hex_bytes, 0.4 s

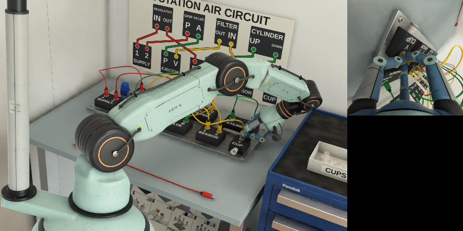R 291 872 1441, -66 73 20, -66 -68 32, 1, tips 0 -3 140, 11 2 144, -11 3 144. Base. Camera 934, 3 49 87, 100 -6 0

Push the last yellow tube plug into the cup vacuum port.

7F77EA81380C808806EE0800800800800800800800800800800800800
